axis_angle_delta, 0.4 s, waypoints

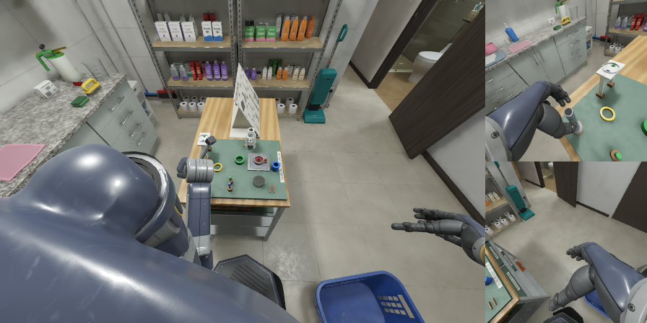R 436 -262 301, 17 57 -80, 79 -57 -23, 96, tips 15 -12 123, 21 106 124, 4 106 125, -13 107 122, -28 104 102. L 316 385 177, 37 5 -93, 14 -99 0, 39, tips 15 -20 124, 24 -74 125, 6 -74 125, -10 -40 66, -21 -39 59. Head 32 53. Camera 101 32 726, 50 32 -80, 53 -85 -1

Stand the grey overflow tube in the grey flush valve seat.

right position: 0.0 0.0 0.0; rotation: 0.16 0.10 -0.98 0.1
left position: 0.0 0.0 -3.4; gripper: 2.6; thumb: 0.0 -0.6 0.0; index: 0.0 0.6 0.0; middle: 0.0 0.8 0.0; ring: 0.0 0.0 0.1; little: 0.0 0.0 0.0
